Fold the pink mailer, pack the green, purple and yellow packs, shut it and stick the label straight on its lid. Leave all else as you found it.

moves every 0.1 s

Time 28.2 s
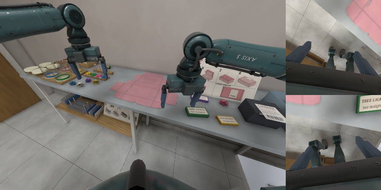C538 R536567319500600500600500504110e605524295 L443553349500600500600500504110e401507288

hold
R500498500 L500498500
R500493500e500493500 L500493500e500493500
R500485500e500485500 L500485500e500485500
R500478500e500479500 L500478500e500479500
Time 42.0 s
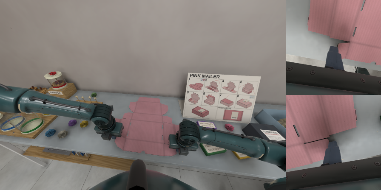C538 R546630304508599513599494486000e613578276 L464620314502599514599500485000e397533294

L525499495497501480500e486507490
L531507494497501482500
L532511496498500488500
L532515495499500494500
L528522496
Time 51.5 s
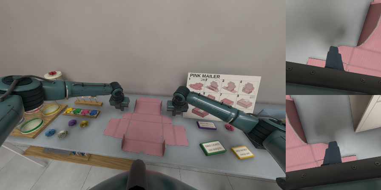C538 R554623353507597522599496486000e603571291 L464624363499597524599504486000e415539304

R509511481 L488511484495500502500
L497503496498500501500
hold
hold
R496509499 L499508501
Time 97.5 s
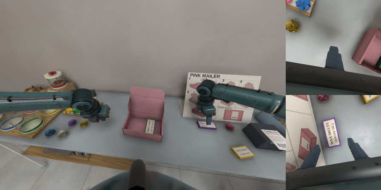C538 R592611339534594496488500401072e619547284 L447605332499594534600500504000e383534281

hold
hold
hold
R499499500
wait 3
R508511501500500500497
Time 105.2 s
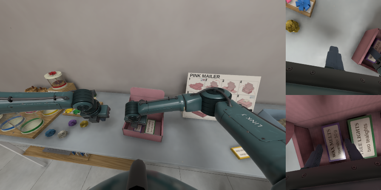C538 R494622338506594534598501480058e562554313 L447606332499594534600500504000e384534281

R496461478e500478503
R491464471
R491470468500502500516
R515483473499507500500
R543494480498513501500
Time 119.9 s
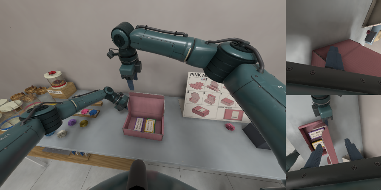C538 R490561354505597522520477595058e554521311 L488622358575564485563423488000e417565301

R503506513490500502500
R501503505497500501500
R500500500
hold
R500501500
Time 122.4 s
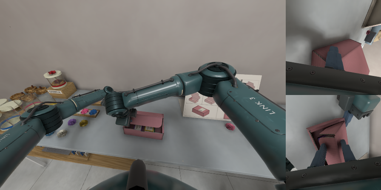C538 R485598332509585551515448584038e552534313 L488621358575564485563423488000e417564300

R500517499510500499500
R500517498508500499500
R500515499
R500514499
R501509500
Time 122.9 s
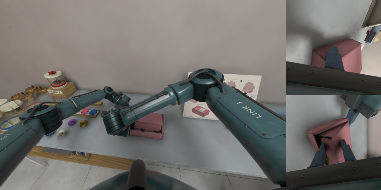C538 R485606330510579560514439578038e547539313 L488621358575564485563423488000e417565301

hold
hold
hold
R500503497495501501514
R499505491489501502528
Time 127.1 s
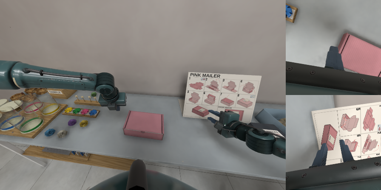C538 R594602339491543590497410543032e635543234 L467595341499594534600500503000e401520294

hold
hold
hold
B496498497
B487493489
B474485477
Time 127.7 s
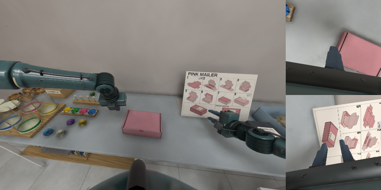C538 R594602339491543590496410543032e635543236 L467595340500594534600499503000e401520294

B461478466
B452474459
B448473455
B449474456
B455477461
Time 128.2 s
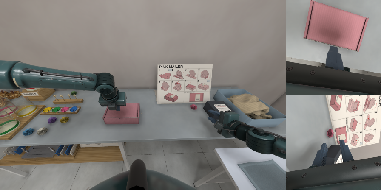C538 R594602339491543590497410543032e633543239 L467595341499594534600500503000e399520295

B466481470
B479488481
hold
R499500502500500499500
hold
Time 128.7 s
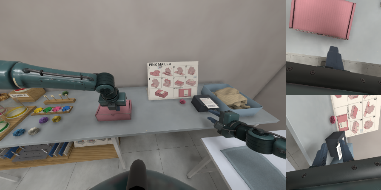C538 R594602339491543590496410542032e635543234 L467595340499594534600500503000e402520294

hold
hold
hold
hold
R519500508
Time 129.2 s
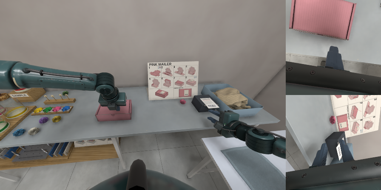C538 R594602339491543590496410542032e635543235 L467595341499594534600500503000e402520294

R538500516
R548501520
R544501519
R528500512
hold
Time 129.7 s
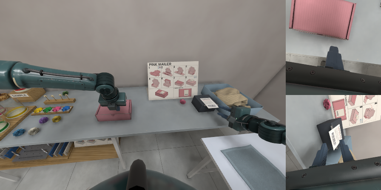C538 R613602347491543590496410542032e635543234 L467595341499594534600500503000e401520294

hold
hold
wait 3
R500501501
hold
hold
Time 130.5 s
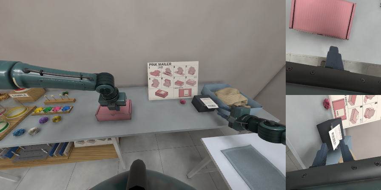C538 R613602348491543590496410542032e635543235 L467595341499594534600500503000e401520294

hold
R503502503504500500485
R504505505508500500500
R504506507510501501500
R504506507511500501500
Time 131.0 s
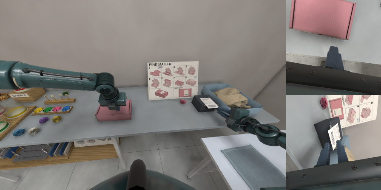C538 R615604349492535594497406534017e635545237 L467595341499594534600500503000e401520294

R503508509514499501500
R503511511518499502500
R502513512519499503500
R501511513517499503500e487509550
R500506514510499502500e490512531
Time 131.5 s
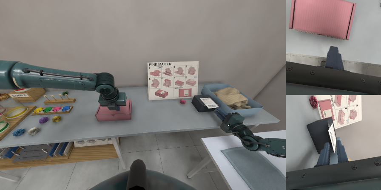C538 R617610355491506599499400506017e631544259 L467595340499594534600500503000e402520294

R499503516e494510515
R499500517e496507509
R498501514e497505507
R499500508e499503502
R500500503500501500482
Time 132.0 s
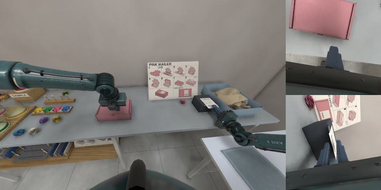C538 R616611362490503599500400503017e629548265 L467595340499594534600500503000e402520294

hold
hold
hold
R500498498499500500500
R501492493497500500500
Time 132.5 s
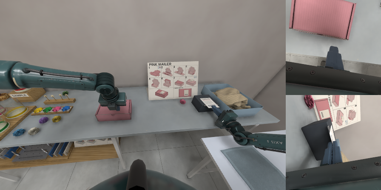C538 R616610362491504600500400504000e629548264 L467595341499594534600500503000e401520294

R502486487495500499500e511493467 L501498504500505501500
R502478484494500499500e512493457 L503494517500520504500
R502475483494500499500e510492454 L503490530500534507500
R502472483493500500500e507491456 L500491536499540509500
R494476485494500500500 L496493537499541509500
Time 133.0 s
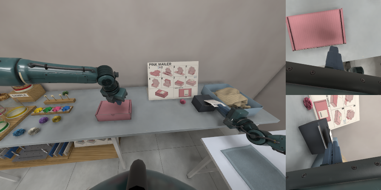C538 R617601355491513599499401513000e635544244 L468592349504594533595506471000e403520295

R471485493496500500500 L491497537500541509500
R448496500 L487501536500542509500
R436500504499500499500 L485504536500542509500e508513508
R437501503499501499500 L485504535500541508500e513511510
R437501502 L485503535500542509500
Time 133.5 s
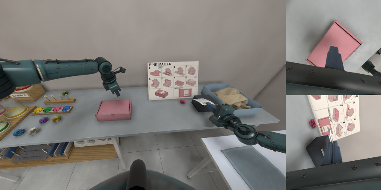C538 R593595353491518598499402518000e634544249 L461592370511596526543518412000e407527299

R437501502499500500500 L487503531500537508500
R437501503499500500500 L492502518501522505500
R437500503e478510553
R437500502499500500500e471511555
R436499502499501500500e466511555
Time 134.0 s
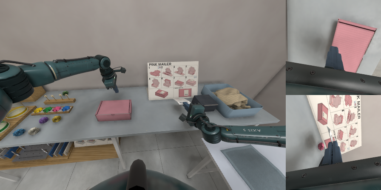C538 R559595355492520598499402520000e624549275 L458593378512597522509521403000e412530302

R437500502e459513553
R436499502499501500500
R436499502
R437499501499500500500e447514538
R437499502499500500500e443513533
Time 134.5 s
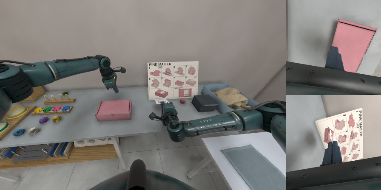C538 R529596356493522597499402522000e600557299 L457593378512597522509521403000e412530302

R436499502e441511528
R436500502499500500500e439511522
R436500502499500500500e439511516
R436501502499500500500e439510510
R436501502499500500500e439509505
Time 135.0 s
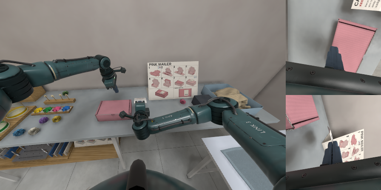C538 R493596357494524597499403524000e568563310 L457593378512597522509521403000e412530302

R437501503499500500500e439507500
R437501503499500500500e439506495
R436501503e439504490
R444501502499500500500e446503487
R468500501e469501491
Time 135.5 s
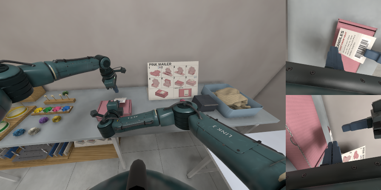C538 R461597359495526597499403526000e536566306 L458593378512597522509521403000e412530302

R490500500
hold
hold
R500500501
hold
L500500501
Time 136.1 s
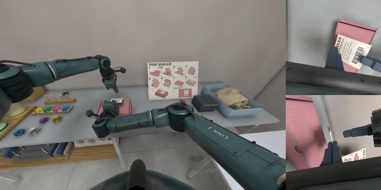C538 R458597359495526596499403526000e534566306 L458593378512597522509521403000e412530302

hold
L500500501
hold
hold
R500507500500499500500 L500505499
R499515500 L500510497
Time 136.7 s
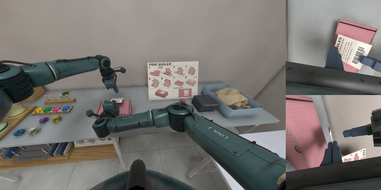C538 R458598359494526596499403526000e534567306 L457594378512597522509521403000e412531302

R499519500500499500500 L500512497
R499518500 L500512497
R500519497500499500500 L499512497
R500519495 L500512497
R500516494 L500512497
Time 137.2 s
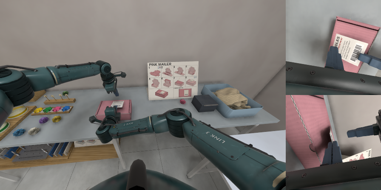C538 R458608358493526596498403526000e533572303 L457600377512597522509521403000e411534302

R500512496 L500514497
R500507499 L500523496
R500503500 L500530495e499511500
L500525496e501507501
L501515499
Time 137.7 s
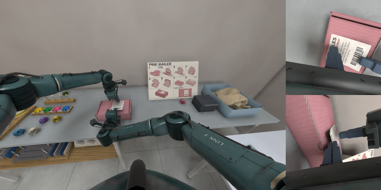C538 R458611357493526596498403526000e533574302 L457611374512597522509521403000e411538302

L501509500
L500508500
L500505500
R500500500500500500519
R500499500
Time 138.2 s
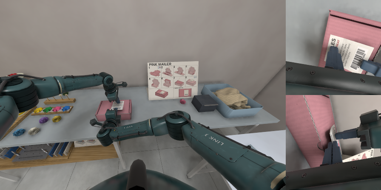C538 R458611357493526596498403526003e533574302 L458614375512597522509521403000e411539302

R500497501
R500495501
R500497500
R500497495e500496502
R501498489
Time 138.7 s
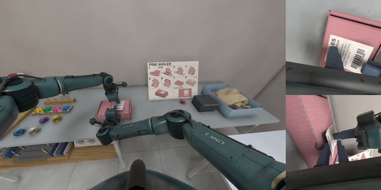C538 R458609357493526596498403526019e533572303 L458614375512597522509521403000e411539302

R501498483
R502499481
R502498479
R502498481
R501499488
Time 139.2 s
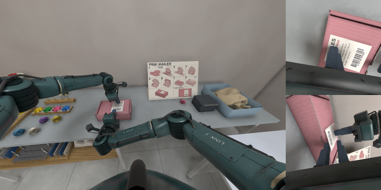C538 R459608347493526596498403526019e534573303 L458614375512597522509521403000e411539302

hold
hold
hold
R518490499492500500536 L500494499
R537478497485500499500e541483518 L500488496
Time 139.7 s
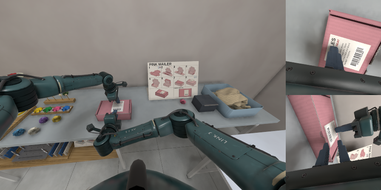C538 R464605345493533594498406533027e537573304 L458613374512597522509521403000e411539302

R548470498482500498500e551477520 L501488485
R547471498482500498500e549479514 L502495475
R546471501482501498500e548479510 L500508479
R545470503482501498500 L500515491
R545469505482501499500 L500513498499500500500
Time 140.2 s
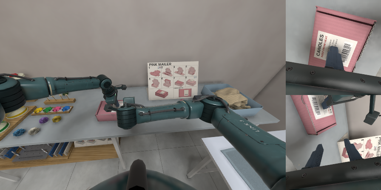C538 R485591345494558581496419558055e562562311 L458614366512597522509521403000e405537299

R542470505483500499500 L500504500
R527481503489500499500 L500495499
R510493501 L500488495
L501488484
R500499500500500500500 L501496474
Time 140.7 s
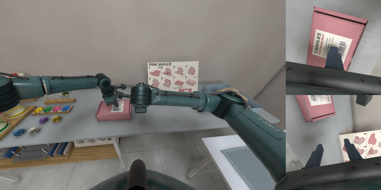C538 R497583346495571571495429570055e573557310 L458611363512597521509520403000e403535298

R500500500 L501508479
L501515490
L500513498
L500504500
L500490500e500491499
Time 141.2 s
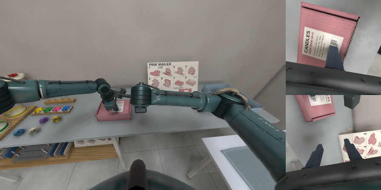C538 R497583346494571571495429570055e573557311 L459614358513597521509520403000e401537296

L497478499500500500540
L485466496500500500540
L470462492500500500540
L461459490500500500540
L460460489500500500536
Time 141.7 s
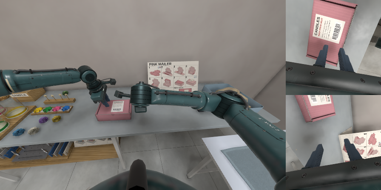C538 R497582346494571571495429571055e573557311 L446596354512597522509521403033e392528289

L461460489e475486472
L464464490e480487475
L477477494
L492492498
hold
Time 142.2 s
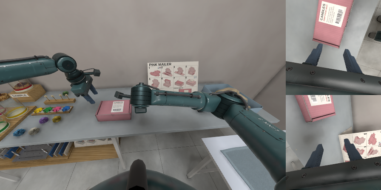C538 R497583346494571571495429571055e573557310 L434584351512597522509521403055e383525278

hold
hold
hold
hold
hold
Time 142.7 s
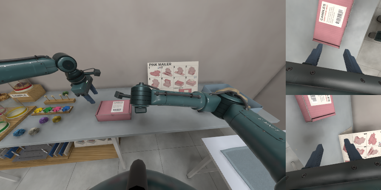C538 R497583346494571570495429571055e573557310 L434584351512597522509521403055e383525279

hold
hold
hold
hold
hold
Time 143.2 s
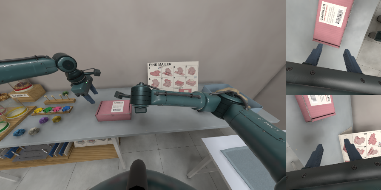C538 R497583346494571571495429571055e573557310 L434584351512597522509521403055e383525279

done
